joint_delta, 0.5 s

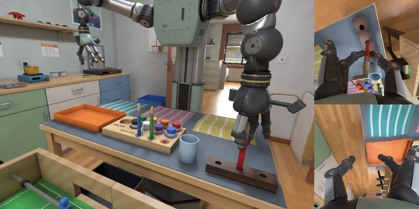R joints 124 56 -132 113 -71 12 44, 479 -338 270, 1 1 -100, -15 99 1, 56, tips 0 -38 145, 23 99 132, 0 36 147, -23 99 132. L joints 91 48 -125 61 -62 16 -89, 570 501 109, -4 2 -100, 96 -26 -5, 8, tips 0 15 144, 23 -84 143, 0 -11 146, -23 -81 144. Torso joints 845. Base. Camera 1013 542 318, -77 -56 -29, -59 80 2

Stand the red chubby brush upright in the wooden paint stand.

R500500500500500500500501t500499500i500504496m500500500r500504496 L572525510554431492504492t500489496i500495497m500518492r500501500 B500500500
